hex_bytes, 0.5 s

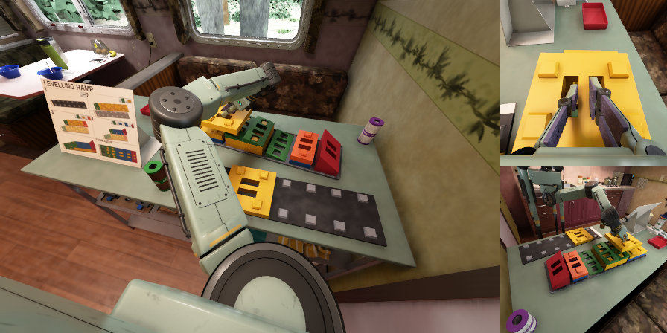R -104 407 651, -67 69 27, 36 -1 93, 17. Base. Head 14 50. Camera 543, 0 77 64, 100 0 0

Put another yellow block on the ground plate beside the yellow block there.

43D52042784F80E7AFFFF800800800800800
